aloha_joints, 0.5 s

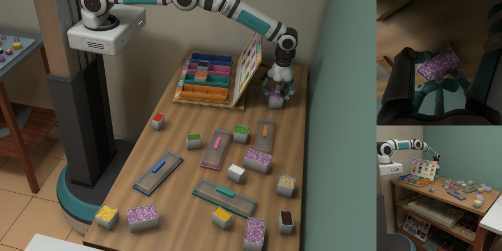R joints -4 75 39 0 66 -17, 796 57 46, 0 0 -100, 93 36 0, 50, tips 0 -36 147, 110 -36 130, 18 26 147, -17 26 147, 20 7 94. Torso joints 770. Base. Camera 823 -1297 954, -22 74 -64, 95 30 2
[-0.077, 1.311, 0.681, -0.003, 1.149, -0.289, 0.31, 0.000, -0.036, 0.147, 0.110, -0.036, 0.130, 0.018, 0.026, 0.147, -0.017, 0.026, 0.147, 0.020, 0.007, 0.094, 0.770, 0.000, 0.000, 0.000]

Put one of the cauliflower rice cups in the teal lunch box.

[-0.053, 1.281, 0.674, -0.002, 1.181, -0.199, 0.23, 0.000, -0.032, 0.145, 0.112, -0.037, 0.128, 0.019, 0.022, 0.146, -0.019, 0.022, 0.147, 0.020, 0.007, 0.093, 0.770, 0.000, 0.000, 0.000]
